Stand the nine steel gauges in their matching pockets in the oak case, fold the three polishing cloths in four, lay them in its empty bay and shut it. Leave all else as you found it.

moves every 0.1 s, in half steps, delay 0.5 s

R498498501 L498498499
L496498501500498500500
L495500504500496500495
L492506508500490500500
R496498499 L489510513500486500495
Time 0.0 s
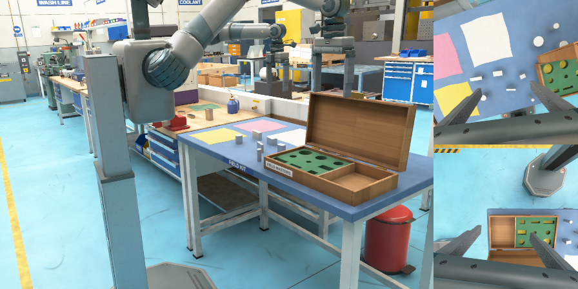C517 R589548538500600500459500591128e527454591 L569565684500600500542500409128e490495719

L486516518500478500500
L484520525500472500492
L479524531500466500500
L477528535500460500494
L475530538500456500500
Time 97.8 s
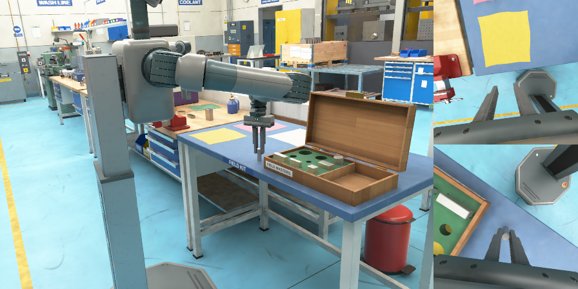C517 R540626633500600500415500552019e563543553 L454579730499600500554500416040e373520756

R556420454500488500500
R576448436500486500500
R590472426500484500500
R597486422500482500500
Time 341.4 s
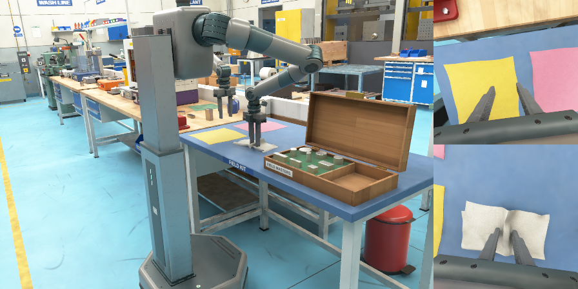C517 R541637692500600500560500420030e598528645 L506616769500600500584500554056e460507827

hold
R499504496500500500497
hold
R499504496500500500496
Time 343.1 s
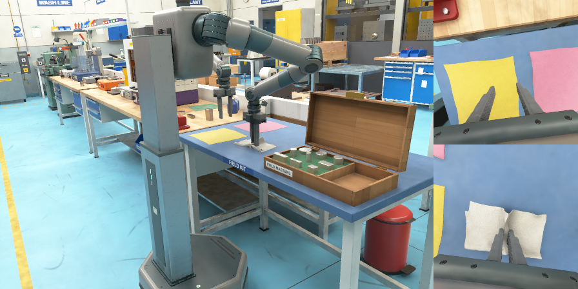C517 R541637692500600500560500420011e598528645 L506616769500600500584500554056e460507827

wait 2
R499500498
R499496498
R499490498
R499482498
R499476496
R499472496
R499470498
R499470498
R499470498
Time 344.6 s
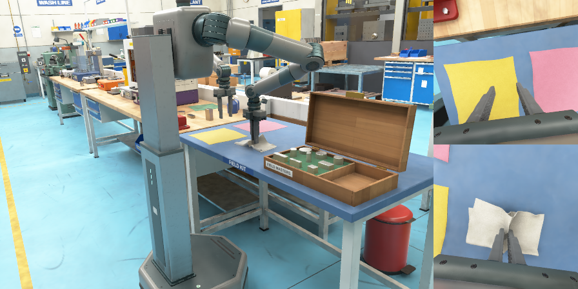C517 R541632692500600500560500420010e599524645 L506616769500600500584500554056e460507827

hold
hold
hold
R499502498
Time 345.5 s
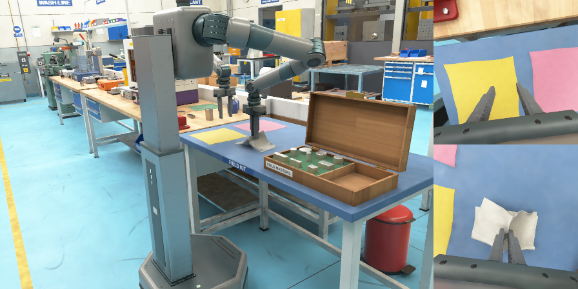C517 R541628692500600500560500420010e600521645 L506616769500600500584500554056e460507827

R499532498
R499530498
R498524499
R499516498
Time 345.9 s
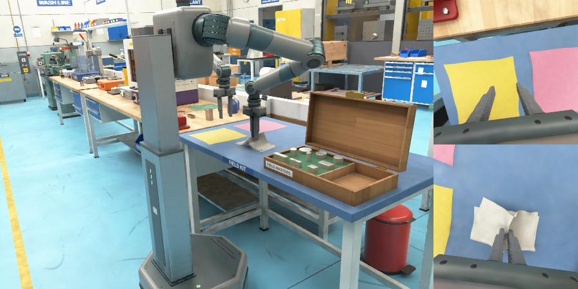C517 R541630692500600500560500420010e599523645 L506616769500600500584500554056e460507827

R499510498
hold
hold
hold
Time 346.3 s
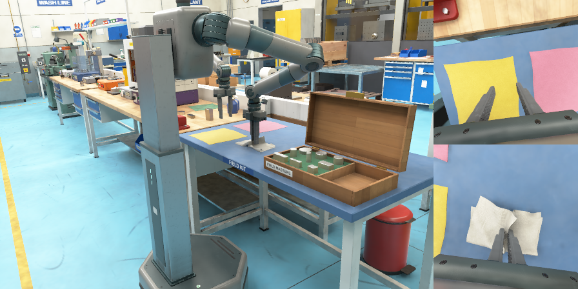C517 R541635692500600500560500420010e598526645 L506616769500600500584500554056e460507827

R499498498
hold
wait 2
R499502498500500500510
R498502499500500500520
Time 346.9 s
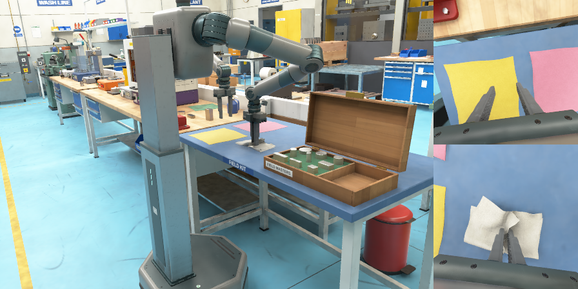C517 R541636692500600500560500420010e598527645 L506616769500600500584500554056e460507827

hold
R498502499500500500510
hold
R499500498499500498510
hold
R499500496500500500510
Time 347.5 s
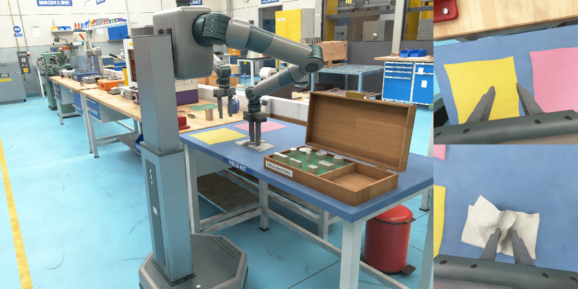C517 R541636692500600500560500420030e598527645 L506616769500600500584500554056e460507827

R499500496500500500500
hold
hold
hold
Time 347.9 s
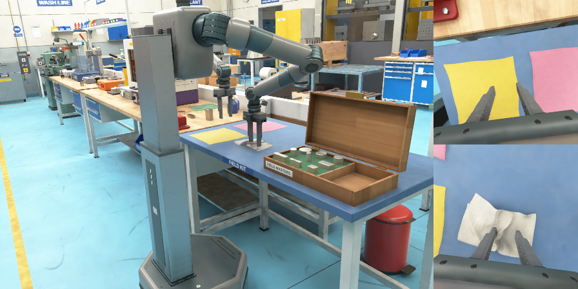C517 R541636692500600500560500420050e598527645 L506616769500600500584500554056e460507827

hold
R499496498
R499488498
R499476498
R499464498
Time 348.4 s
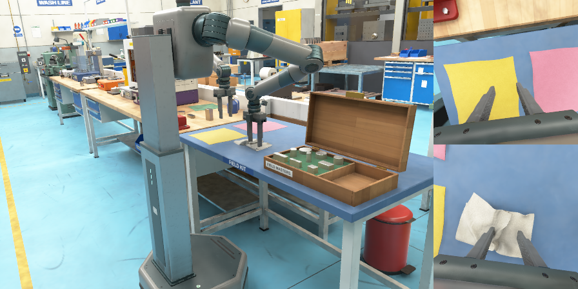C517 R541636692500600500560500420060e598527645 L506616769500600500584500554056e460507827

R499456498
R499454498
R498462499
R499472498
R499482498
hold
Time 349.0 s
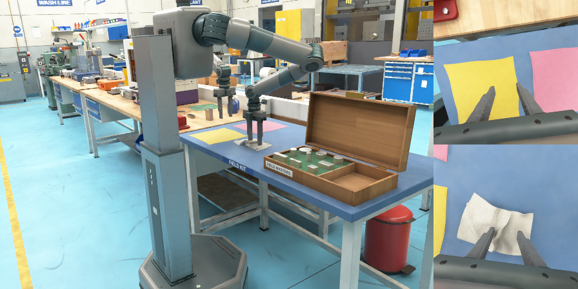C517 R541633692500600500560500420060e599524645 L506616769500600500584500554056e460507827

hold
hold
hold
R498500501500502500500
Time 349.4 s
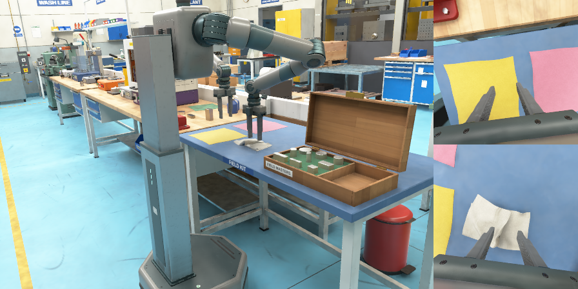C517 R541627692500600500560500420060e600521645 L506616769500600500584500554056e460507827

R497504503500504500500
R496508509500508500500
R495514514500512500500
R495520520500516500500
R494526522500518500500
R495532520
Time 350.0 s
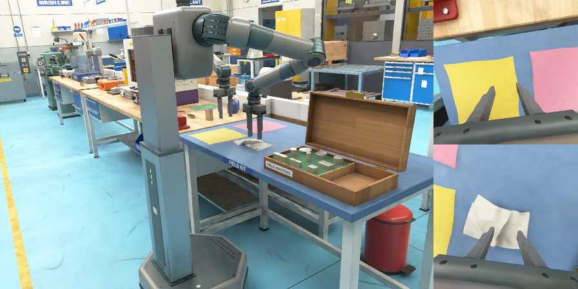C517 R541627692500600500560500420060e600521645 L506616769500600500584500554056e460507827

R497536511500510500500
R499534504
R500526500
hold
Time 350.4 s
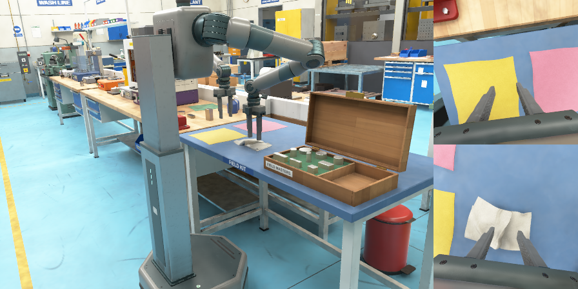C517 R541630695500600500553500415060e599524647 L506616769500600500584500554056e460507827

hold
hold
hold
R499500498
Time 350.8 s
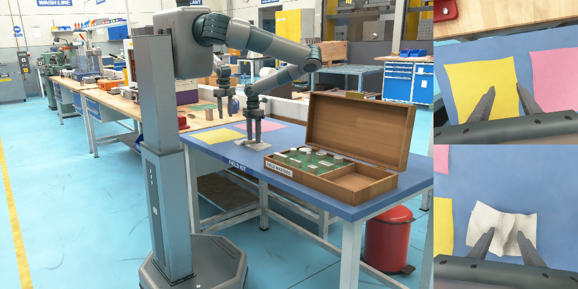C517 R540635697500600499550499413060e597528648 L506616769500600500584500554056e460507827

R499502498
R499504498
R499504498
R499506498
hold
R498506499
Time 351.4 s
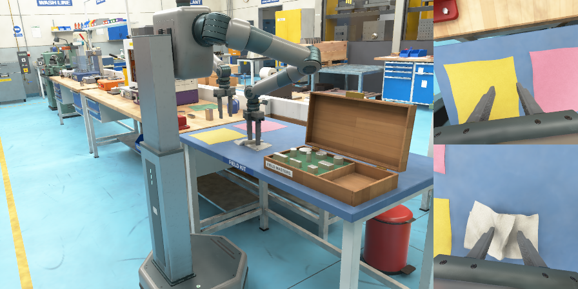C517 R540636697500600499550500413060e597529648 L506616769500600500584500554056e460507827

R499506498
R499506496502500499507
R499504496
R500504494500500500507
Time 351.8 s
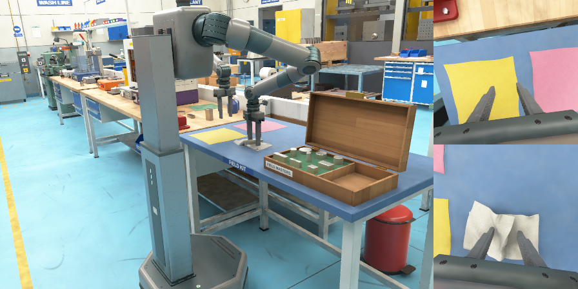C517 R540637697500600499550500413060e596530648 L506616769500600500584500554056e460507827

hold
R502502491500500500507
R502504491
R504504491500500500507
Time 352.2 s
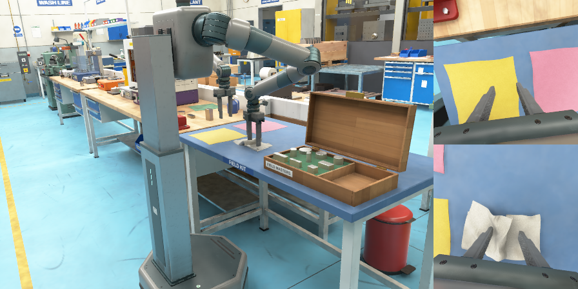C517 R540637697500600500550500413067e596530648 L506616769500600500584500554056e460507827

hold
R504504491500500500507
hold
R504504491500500500507
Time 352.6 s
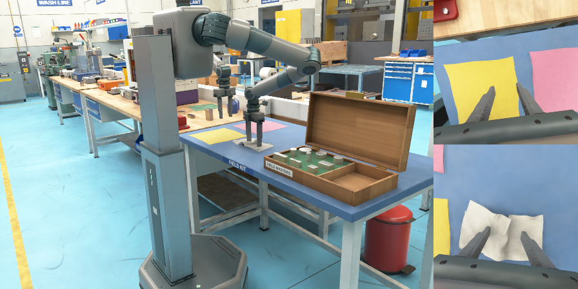C517 R541637697500600500550500413081e597530647 L506616769500600500584500554056e460507827

hold
R502504493500500500508
R502504491
R502504493500500500507
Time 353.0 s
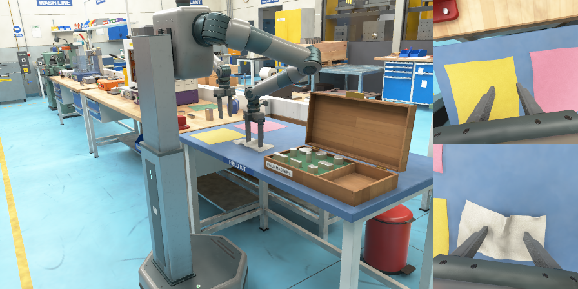C517 R541637696500600500550500413095e597529647 L506616769500600500584500554056e460507827

R504504491
hold
hold
hold
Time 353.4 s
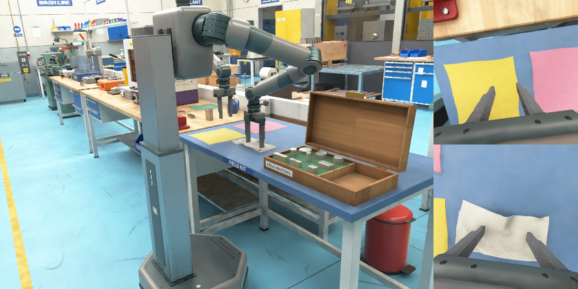C517 R541637696500600500550500413109e597529646 L506616769500600500584500554056e460507827

hold
R501498496 L500498494500502500500
R501490496500500500497 L499498490502506499500
R501478496 L500498484504512499500
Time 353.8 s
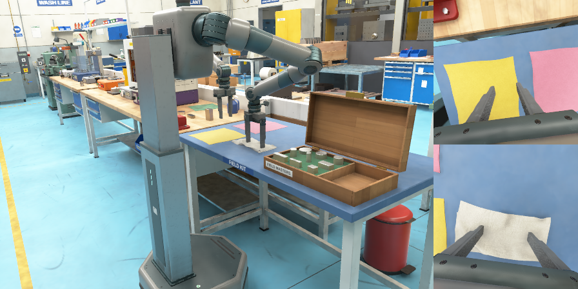C517 R542637695500600500550500413116e597529645 L506616769500600500584500554056e460507827

R502464499498500501490 L499498475504518499500
R511456509495498505472 L499498467506524498500
R520452521492494510461 L499498459508530498500
R524458529492492515500 L497500453510536497500
R524464529494492514492 L498500449512540497500
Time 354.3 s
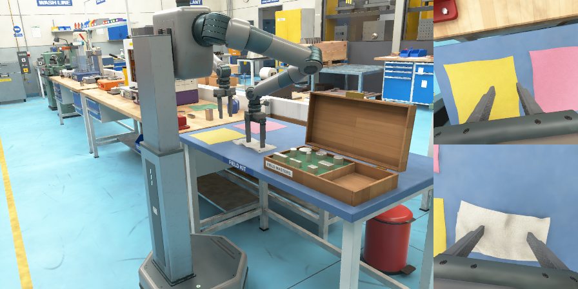C517 R542636695500600500550500413113e598528645 L506616768500600501585499552056e461508827

R519474524495494512500 L499500444512542497500e576514469
R515480517496496509500 L499498442512542497500e578514466
L501498442512542499500e571528464
L499498442512544499500e558542463
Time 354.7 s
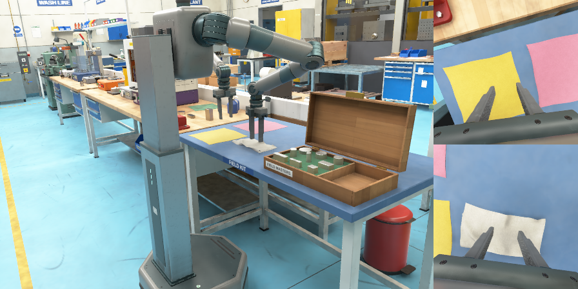C517 R544630697496600497552499414064e600522646 L506616763502600504592497539056e467509825

L501498442512544499500e556544462
L499498442512544497500e561536458
L501498442512542497500
L501498442512542497500
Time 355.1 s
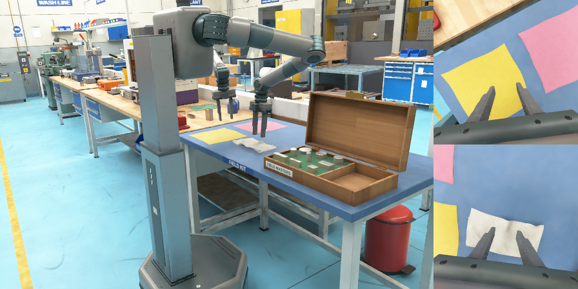C517 R547626700490599494554500416056e601517648 L506616755505599510598494517056e478512820

L500498440512544497500
L501498442512544497500
L500498440512544497500
L501498442512544499500
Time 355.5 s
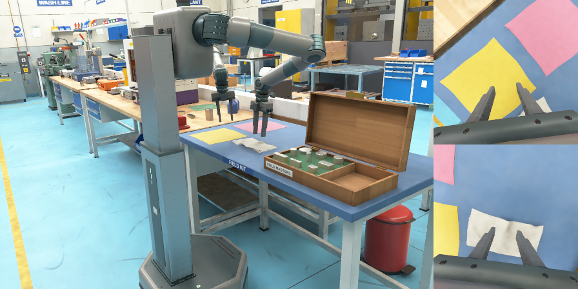C517 R547626701490599494554500416056e601517648 L506616746509599514599492494056e487519814

L501498442512542499500
L501498442512542497500e572510429
L501500442512542497500e569510425
L501500442512544497500
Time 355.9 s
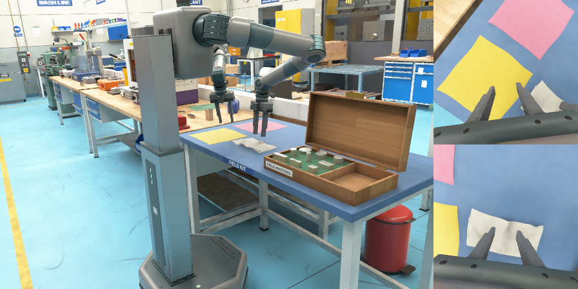C517 R548626700490599494554500416056e601517648 L506616736515597518594492467056e499523805

L500500440512544499500
L500498440512544499500
L500498440512544497500
L504500439512542497500
